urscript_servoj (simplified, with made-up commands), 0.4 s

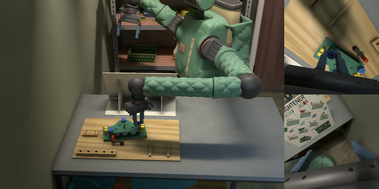R joints 139 41 -102 127 -67 67 -135, 549 -21 329, 33 27 -90, 64 -77 0, 110. L joints 118 68 -114 103 100 -89 126, 733 494 98, 0 0 -100, 100 6 0, 25. Torso joints 444. Base. Camera 1322 1781 1140, -36 -77 -53, -90 44 -2
right: servoj([2.4209, 0.7147, -1.7869, 2.2222, -1.1750, 1.1662, -2.3532])
right: rq_move(0)
left: servoj([2.0521, 1.1848, -1.9867, 1.7926, 1.7477, -1.5616, 2.2008])
left: rq_move(198)
set_torso([0.444])
set_base([0.000, 0.000, 0.0000])

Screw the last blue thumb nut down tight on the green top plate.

right: servoj([2.4201, 0.7147, -1.7878, 2.2236, -1.1768, 1.1648, -2.3520])
left: servoj([2.0478, 1.1854, -2.0101, 1.7979, 1.7399, -1.5353, 2.2015])
left: rq_move(206)
set_torso([0.445])
set_base([0.000, 0.000, 0.0004])
